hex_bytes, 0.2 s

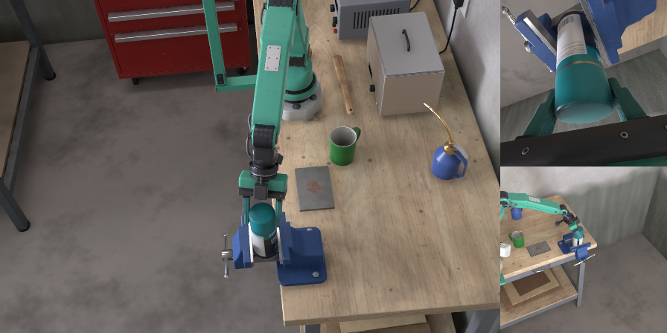R -71 1353 860, -8 87 -48, 99 0 -17, 64. Camera 1564, -6 80 60, 100 7 0

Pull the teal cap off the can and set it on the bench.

7D18047958008008008B4
